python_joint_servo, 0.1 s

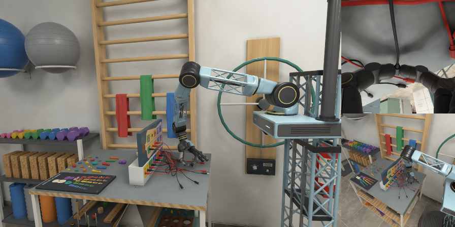R joints -3 72 -39 100 -122 -61 -100, 554 -199 823, -30 31 -90, -85 -52 10, 5, tips 0 -17 157, 30 109 168, 0 12 160, -30 109 169. Torso joints 664. Camera 542 1211 1394, 10 -98 -15, -99 -10 -4
arm.servo_j([-0.059, 1.255, -0.679, 1.751, -2.135, -1.058, -1.740])
arm.gripper.move(0.005)
arm.move_thumb(0.000, -0.017, 0.157)
arm.move_index(0.030, 0.109, 0.168)
arm.move_middle(0.000, 0.012, 0.160)
arm.move_ring(-0.030, 0.109, 0.169)
torso.move(0.664)

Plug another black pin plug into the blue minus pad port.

arm.gripper.move(0.002)
arm.move_thumb(0.000, -0.015, 0.156)
arm.move_middle(0.000, 0.011, 0.159)
arm.move_ring(-0.030, 0.110, 0.168)
